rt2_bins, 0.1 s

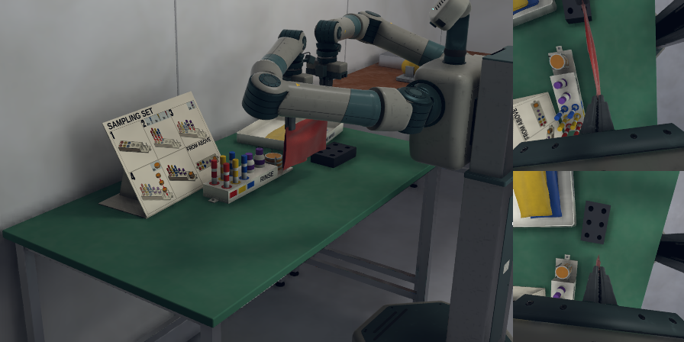R 446 80 216, 0 0 -100, -100 -2 0, 2. L 442 285 217, 0 0 -100, -100 -2 0, 2. Base. Camera -763 2037 899, 56 -74 -36, -79 -61 1

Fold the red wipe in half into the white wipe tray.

0 129 125 128 128 128 128 255 129 126 128 128 128 128 251 128 128 128
